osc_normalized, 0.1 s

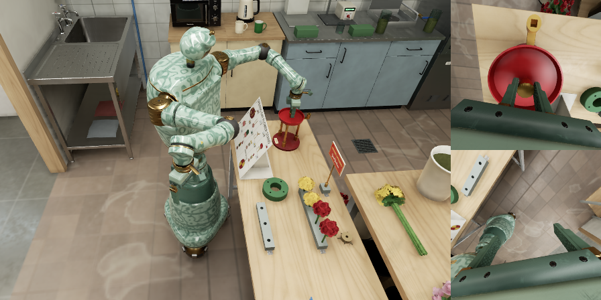R 332 -485 1242, 0 0 -100, 0 -100 0, 110. L 434 425 1025, 2 2 -100, 47 -88 -1, 30. Base. Camera 782 -1029 2118, -34 63 -70, 87 49 2

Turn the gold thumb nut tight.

[0.000, 0.000, 0.000, 0.000, 0.000, 0.000, -1.00, 0.000, 0.000, 0.000, -0.002, 0.010, -0.319, 0.98, 0.000, 0.000, 0.000]
